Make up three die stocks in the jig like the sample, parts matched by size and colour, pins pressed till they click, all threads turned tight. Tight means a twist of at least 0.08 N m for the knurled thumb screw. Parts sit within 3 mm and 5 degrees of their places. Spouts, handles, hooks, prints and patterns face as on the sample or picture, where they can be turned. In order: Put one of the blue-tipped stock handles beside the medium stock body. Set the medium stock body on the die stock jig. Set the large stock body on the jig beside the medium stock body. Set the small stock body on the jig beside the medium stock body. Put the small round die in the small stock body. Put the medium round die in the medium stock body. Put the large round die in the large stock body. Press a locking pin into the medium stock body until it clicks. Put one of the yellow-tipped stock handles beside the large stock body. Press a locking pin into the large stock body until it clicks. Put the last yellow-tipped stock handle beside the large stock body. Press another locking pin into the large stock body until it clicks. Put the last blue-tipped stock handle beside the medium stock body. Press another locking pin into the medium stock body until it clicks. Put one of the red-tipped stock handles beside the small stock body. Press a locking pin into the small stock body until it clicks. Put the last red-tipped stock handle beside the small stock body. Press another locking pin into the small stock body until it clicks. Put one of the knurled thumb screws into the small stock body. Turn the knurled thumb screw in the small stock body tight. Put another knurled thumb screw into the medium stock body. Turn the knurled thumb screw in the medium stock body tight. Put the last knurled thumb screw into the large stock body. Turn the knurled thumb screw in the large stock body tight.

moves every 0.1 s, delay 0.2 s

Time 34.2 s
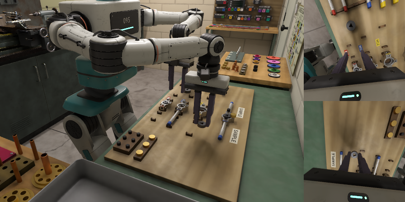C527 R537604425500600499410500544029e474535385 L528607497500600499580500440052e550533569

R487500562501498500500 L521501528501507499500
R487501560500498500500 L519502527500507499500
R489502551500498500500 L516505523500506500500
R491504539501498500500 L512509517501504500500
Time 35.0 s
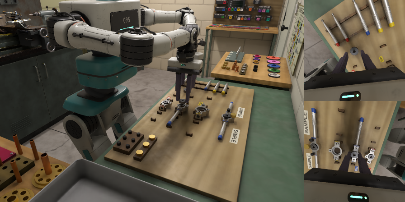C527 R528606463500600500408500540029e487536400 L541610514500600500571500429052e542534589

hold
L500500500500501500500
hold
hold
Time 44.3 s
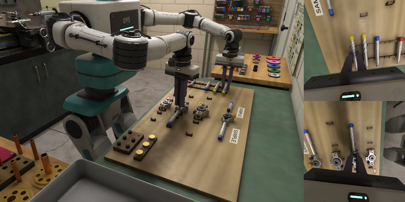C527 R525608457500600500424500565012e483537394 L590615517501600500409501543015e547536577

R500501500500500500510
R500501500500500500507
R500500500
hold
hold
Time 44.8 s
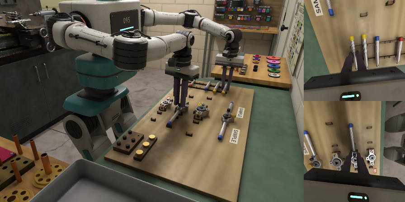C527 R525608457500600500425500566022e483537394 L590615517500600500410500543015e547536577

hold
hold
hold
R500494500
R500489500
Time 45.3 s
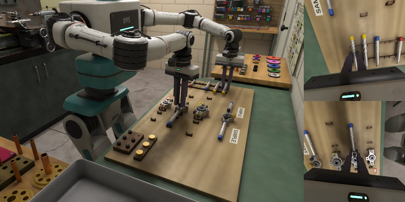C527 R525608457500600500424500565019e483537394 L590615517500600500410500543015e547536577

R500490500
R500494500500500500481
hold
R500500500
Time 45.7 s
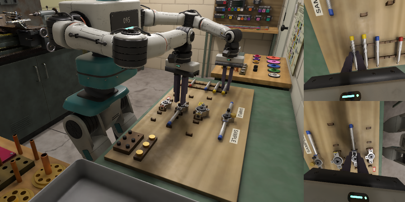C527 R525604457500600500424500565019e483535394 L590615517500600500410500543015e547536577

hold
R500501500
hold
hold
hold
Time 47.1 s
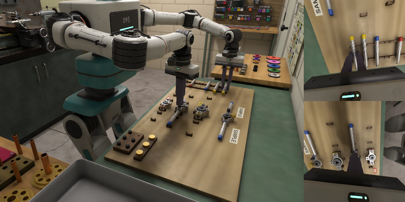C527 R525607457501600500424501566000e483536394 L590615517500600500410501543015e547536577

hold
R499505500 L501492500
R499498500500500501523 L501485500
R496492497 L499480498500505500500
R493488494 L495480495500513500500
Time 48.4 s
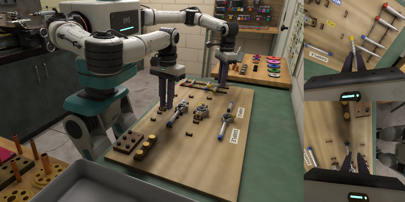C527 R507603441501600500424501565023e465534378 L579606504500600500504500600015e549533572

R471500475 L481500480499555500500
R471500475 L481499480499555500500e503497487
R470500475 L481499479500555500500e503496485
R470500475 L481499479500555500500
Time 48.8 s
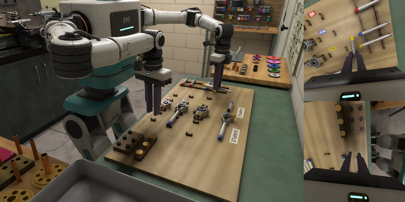C527 R492603428501600500424500565023e448533369 L570607493500600500583500556015e550533567

R471501476 L482500480500554500500
R473502477500499501500 L483502481500551500500
R478505481 L486505484500542500500
R484509486 L489508489500531500500
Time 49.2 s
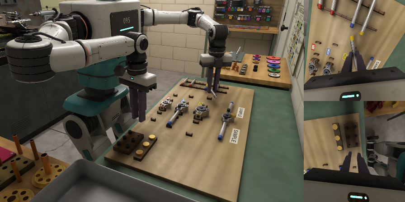C527 R482604419500600500423500564023e429533365 L563607486500600500599500489015e552533560

R491510492 L494510494500518501500
R496509497 L498509497500508500500
R499507499 L500506499
R500504500 L500504500
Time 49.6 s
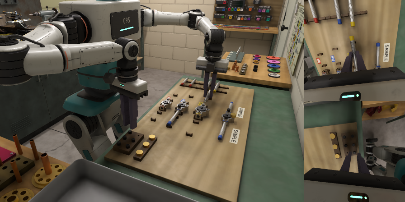C527 R477608415500600500423500564023e421534365 L560611482500600500591500458015e552535556

hold
hold
hold
R499505500 L499503501
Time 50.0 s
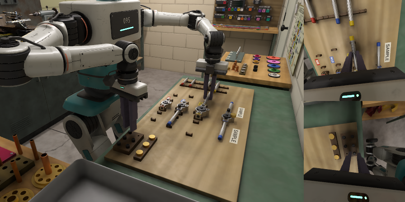C527 R477609415500600500423500564023e421535365 L560612482500600500591500458015e552535556

R499510500 L499506501500501500500
R500510500 L499507500
R500508500500500500483 L500505499
R500505500 L499503498
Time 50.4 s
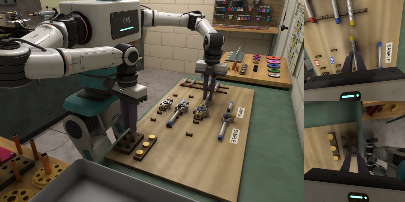C527 R477612415500600500423500564023e421536365 L560614482500600500590500457015e552536556

R500503500 L498501496
L497500493
L496500491
L495500490
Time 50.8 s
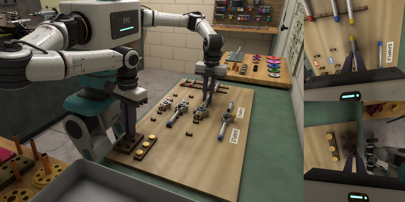C527 R477613415500600500423500564012e422537365 L559615481500600500591500458015e552537555

L496500492
L497500494
L498500496
hold
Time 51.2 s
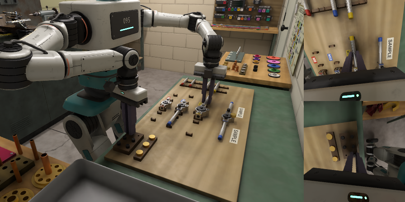C527 R477613415500600500423500564012e422537365 L557615477500600500591500457015e552537551

L499500498
hold
hold
L499500498500500500510
L499499498
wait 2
R500501499
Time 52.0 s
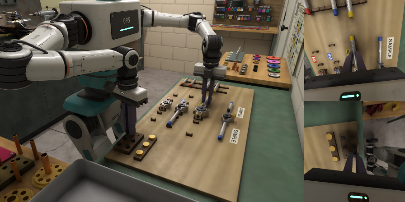C527 R477613415500600500423500564012e422537365 L557615477500600500591500458025e552537551

hold
hold
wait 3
R500493500 L500492500
R501485500 L500484501500500500505
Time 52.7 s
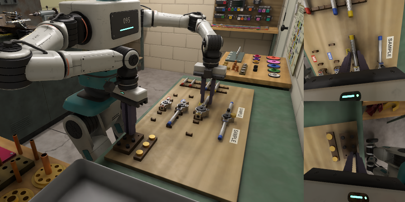C527 R477613415500600500423500564012e421537365 L557615477500600500591500458025e552537551

R506478503e507490499 L502481503
R512475508500499500500e519488500 L504483507
R524479515500497500500 L508489514
R536486522500496500500 L511495521
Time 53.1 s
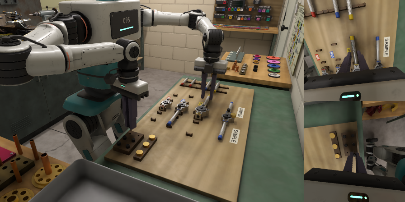C527 R479605416500600500423500564012e425533365 L558608478501600500591500458025e552533553

R545493529500496500500 L514498527
R551498532500495500500 L516500530e497497528
R553500533500494499500 L517501531e496495528
R553500533500494499500 L517500531e495498526
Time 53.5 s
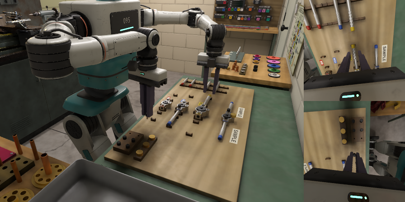C527 R500601430499600500418499558012e451532370 L565606491500600500591500458030e551532563

R553500533500495499500 L517500531e494500526
R553500533500495498500 L517500532
R553501533500495498500 L517500532
R553501532500495499500 L516500531
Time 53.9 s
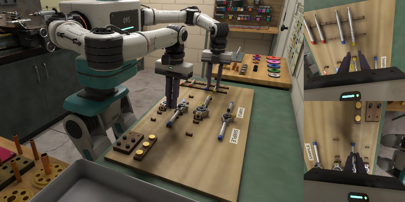C527 R520601443499600500414499552012e474532385 L571606503500600500590500457030e548532575

R553500531500494499500 L516500530
R550501530500495498500 L516500529
R541503524500496498500 L513502524
R530505517500497498500 L509504517
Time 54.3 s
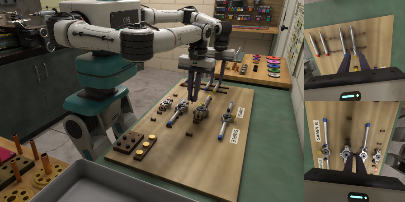C527 R544601460499600500410499544012e490532405 L579606518500600500591500458030e545532584

R518506508 L505506509
R508506502500499499500 L502506504
R503505500 L500505501
R501503500 L500503500
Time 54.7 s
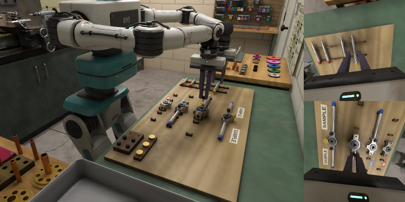C527 R551603463500600499409500542012e494533414 L580608522500600500590500457030e543533586

R500502500
hold
R500500499
hold
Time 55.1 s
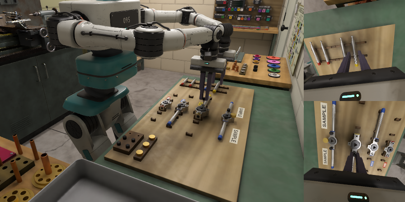C527 R551604463500600500409500542012e494534414 L580609522500600500591500458030e543533586

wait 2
R500502499 L500506500
R500505499500501500500 L500512500
R500508499501508500500 L500514500
R500508500500515500500 L501512500500500500478
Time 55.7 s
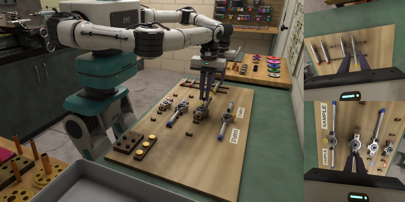C527 R551604463500600500409500542012e494534414 L580611522500600500591500458030e543534586

R500507500500518500500 L501507500
R500506500500517500500 L500504500
R500506500500511500500
hold
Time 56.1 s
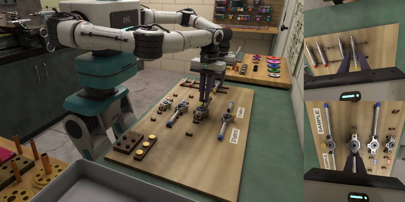C527 R551606463500600500422500563012e494535414 L581615522501600500591500458015e544535586

hold
hold
R500502500500500500510
R500501500500500500507
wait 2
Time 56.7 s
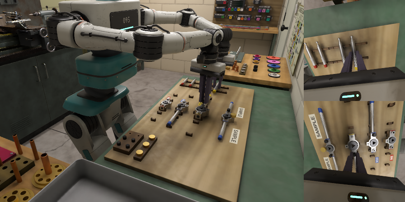C527 R551607463501600500425501566012e494536414 L581615522500600500591500458015e544535586

hold
hold
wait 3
R500495500
R500489500
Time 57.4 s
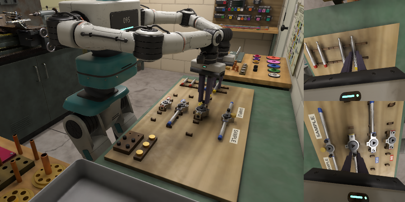C527 R551607463500600500425501566019e494536414 L581615522500600500591500458015e544535586

R500489500
R500494500500500501481
hold
R501501500
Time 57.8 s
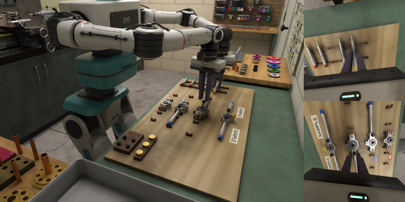C527 R551603463500600500425500566019e494534414 L581615522500600500591500458015e544535586

hold
hold
hold
R500503500
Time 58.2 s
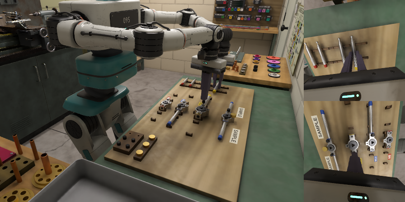C527 R551603463500600500425500566000e494534414 L581615522500600500591500458015e544535586

R500506500
R500508500
R501509500
R500512500
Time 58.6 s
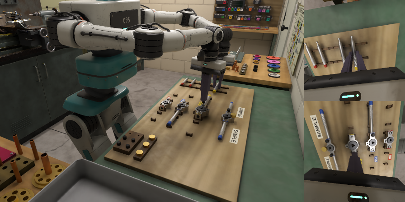C527 R551605463500600500425500566000e494535414 L581615522500600500591500458015e544535586

R500515500
R500515499 L500502500500500501500
R500516499
hold
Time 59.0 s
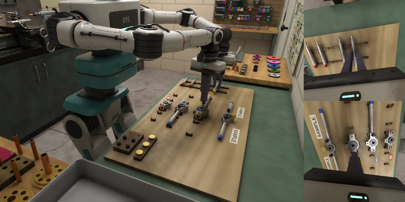C527 R551606463500600500425500566000e494536414 L580615521501600500591499458015e544535586

hold
R500505500 L501494500
R499498499500500500523 L500486499
R496493496500499500500 L498476493
R490488491 L493471486
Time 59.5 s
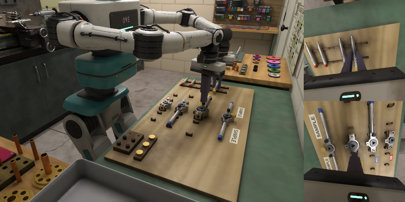C527 R551606463500600500425500566000e494535414 L580614522500600500591500458015e543534586

R480491484500498500500 L487476473e508489485
R471497476500497500500 L481484461e510490475
R463500469501496500500 L476491452
R458500465501495500500 L472496446
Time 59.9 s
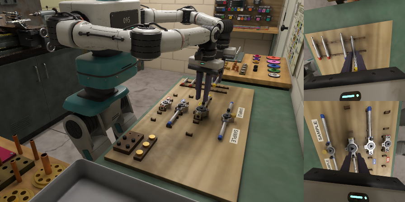C527 R545603458500600499423500564023e489534404 L576604513500600500591500458015e546530580

R456500464500495501500 L470499443
R456500464500495501500 L471500442
R456500464500495501500 L471500443
R456501464500495501500e457496469 L471500443
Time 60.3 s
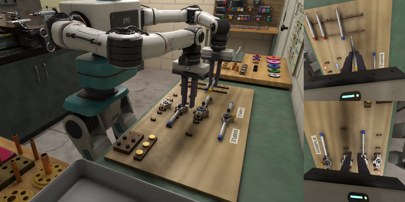C527 R527603442501600500419501558023e473534384 L565602489500600501591500458015e552530560

R456501464499495501500 L471499443e497499446
R457500464500495501500 L471499443e493498445
R457500464500495501500 L471500443e488499445
R456501465500495501500 L471502444e483502445
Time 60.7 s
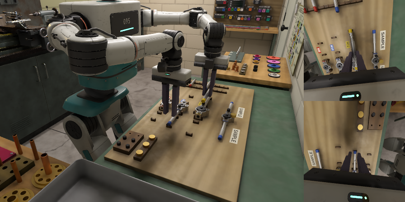C527 R508603426501600500415501552023e452532371 L553602464500600501591501458015e551530535

R458501465500495501500 L472504445
R460502467499496501500 L473509448
R467506473499496501500 L479513457
R476510481500497501500 L485515468
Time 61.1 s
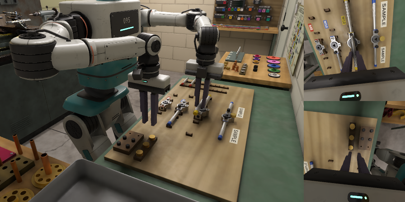C527 R490603411501600500411501545023e426532365 L540604439499600501591501458015e541532511

R486511489 L492514482
R494509495 L497512492
R498507499 L500508498
R500505500 L501505500
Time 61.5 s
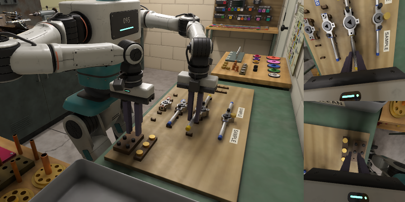C527 R481607403501600500409500542023e416533365 L534610427500600501591500458015e535536502

hold
hold
hold
R500504500 L500503501
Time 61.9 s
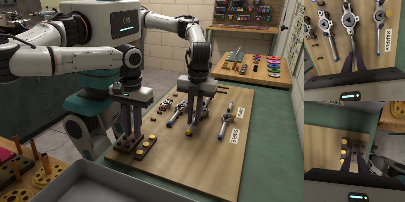C527 R481609403500600500409500543023e416533365 L534612427500600500591500458015e535537502

R500509500 L500507501
R500510500 L500508501
R500508500500500500483 L500506500
R500505500 L501503502
R500503500 L502501504
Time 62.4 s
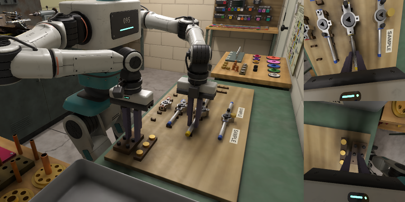C527 R481612403500600500409500542023e417535365 L534614427500600500591500458015e534538502

L504501507
L504501509
L505501510
L504501509
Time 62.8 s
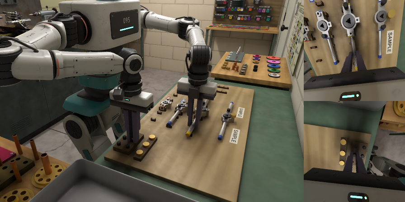C527 R481613403500600500409500543011e417535365 L535615429500600500591500458015e537538504

L503501506
L502501504
hold
hold
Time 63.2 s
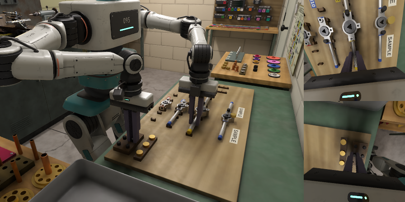C527 R481613403500600500409500542011e417535365 L537615432500600500590500457015e538538507

L502501502500500500510
L502500502
hold
hold
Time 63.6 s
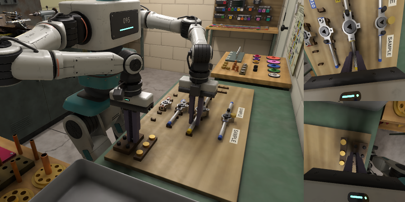C527 R481613403500600500409500543011e417535365 L537615432500600499590500457015e539538507

hold
hold
hold
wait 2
R500494499 L500492499
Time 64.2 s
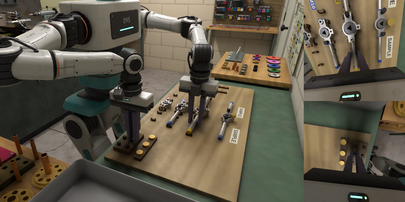C527 R481613403500600500409500542011e417535365 L537615433500600500590500457025e539538508

R501485500 L500483501500499500500
R504477503 L502478506500494500500
R509475506 L505477513500487500500
R518479512 L510482526500475500500
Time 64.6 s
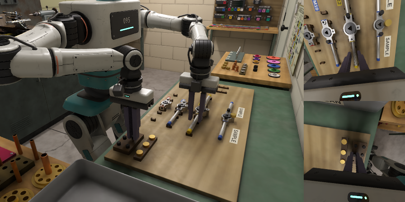C527 R482606404500600500409500543011e417533365 L538607435500600500593500463025e540534509

R526486518 L514489538500463500500
R533492522e547495503 L519496549501453501500
R537497525 L520499555501447501500
R539500526 L521500557501445500500
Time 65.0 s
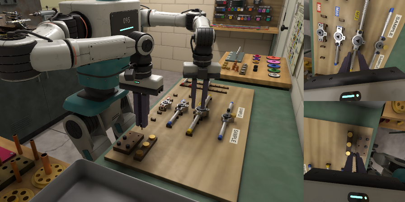C527 R492601411500600500409500542011e432531365 L543603449500600500599500512025e548531525

R539501526 L521500557500445500500
R539500526 L521501557500445501500
R539500526 L520501557501444501500
R538500525 L521501556501444501500
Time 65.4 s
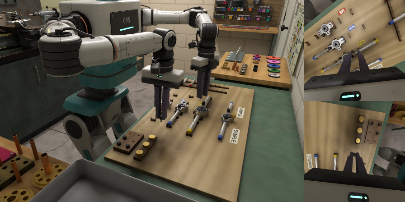C527 R509601422499600500409499543011e454532371 L552603475500600499559501581025e552531550

R538500525 L521500556501445500500e492497552
R538500526 L521500557501445500500e489496551
R538500526 L521500557501445500500e485499549
R537501525 L520502555501446501500e484502545
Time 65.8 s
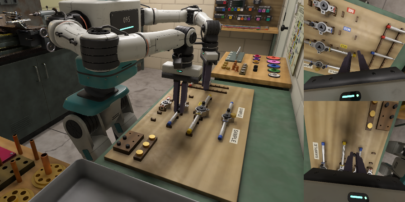C527 R525600434499600500410499543011e471532382 L560603500500600499479501598025e548530574

R536500523 L519503551501449500500e481502540
R529501518 L516507542501458500500e485502530
R521503514 L512511532500469500500e488502521
R512506507 L507512518500482500500
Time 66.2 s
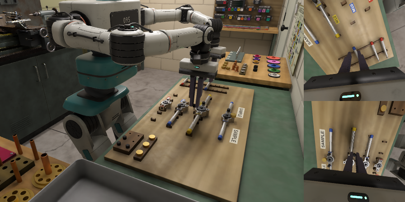C527 R540601444499600500409499543011e483532395 L568605522500600500418500557025e540531591

R505507503 L503511508501492500500
R502505501 L500508502
R501503500 L500504500
L500502500
